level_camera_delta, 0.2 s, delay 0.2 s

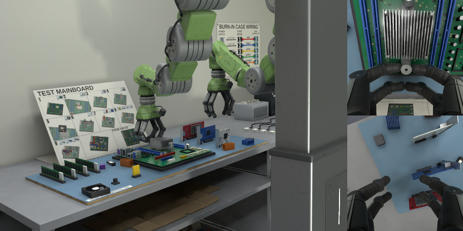R 178 279 1699, 0 100 0, -87 0 -48, 56, tips 19 -36 146, 18 36 147, -18 36 147, -18 -36 147. L -107 356 1550, 0 100 -1, -71 0 -70, 15, tips 18 17 130, 18 -14 131, -18 -7 128, -18 7 128. Base. Camera 1258, -1 16 99, 100 4 0

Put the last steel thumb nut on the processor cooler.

R500500500500500500501t500500500i500500500m500500500r500500500 L500500500500500500511t500504500i500494499m500489501r500511501 B500500500
